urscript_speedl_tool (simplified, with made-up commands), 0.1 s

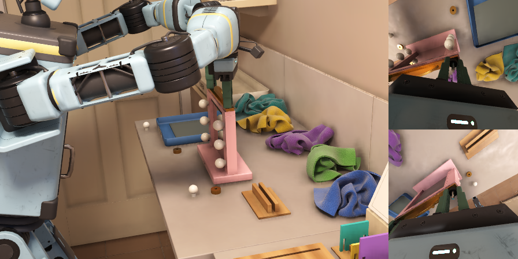R 66 360 1215, 1 100 0, -18 0 -98, 18. L 30 362 1429, 0 100 -1, 35 1 94, 18. Base. Camera 586, -2 33 94, 100 6 0

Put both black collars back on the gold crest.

right: speedl(in_tool([0.000, 0.000, 0.000, 0.00, 0.00, 0.00]), a=5)
right: rq_move(254)
left: speedl(in_tool([0.000, 0.000, 0.000, 0.00, 0.00, 0.00]), a=5)
left: rq_move(254)
set_base([0.000, 0.000, 0.00])
